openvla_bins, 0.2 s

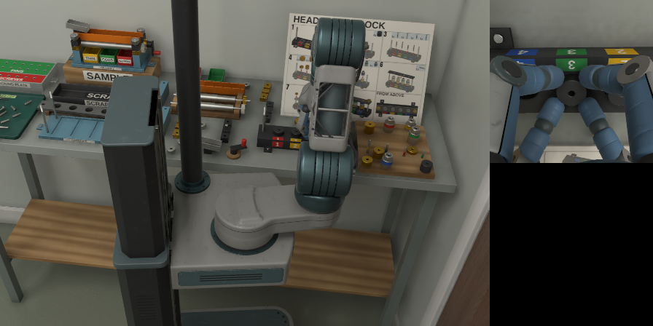R 196 -89 1516, -2 76 65, -62 -52 58, 28, tips 0 -23 157, 24 0 157, 0 24 157, -24 0 157. Base. Camera 963, 3 -76 -65

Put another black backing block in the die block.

128 128 128 128 128 128 61 128 124 128 132 128 128 128 131 128 124 128 128 128 128 128
